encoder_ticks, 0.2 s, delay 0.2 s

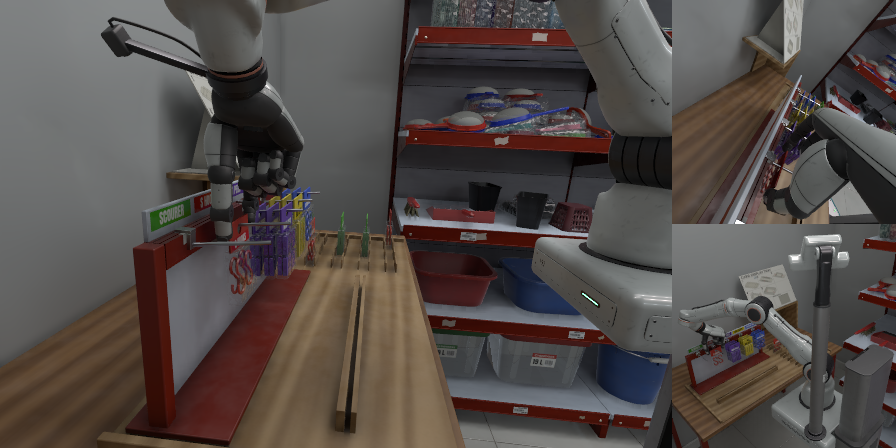R joints -25 43 67 -67 104 92, 706 145 230, 7 0 -100, -1 -100 0, 49, tips 22 18 177, 21 114 178, 9 64 89, -14 61 80, -31 59 72. Torso joints 588. Base. Camera 518 644 356, 9 -97 -24, -99 -10 4
1769,2533,2811,1285,3226,3091,49,22,18,177,21,114,178,9,64,89,-14,61,80,-31,59,72,588,0,0,2048

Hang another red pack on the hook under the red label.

1769,2532,2810,1284,3228,3089,49,22,18,177,21,115,178,9,63,102,-14,58,87,-30,57,81,588,0,0,2048
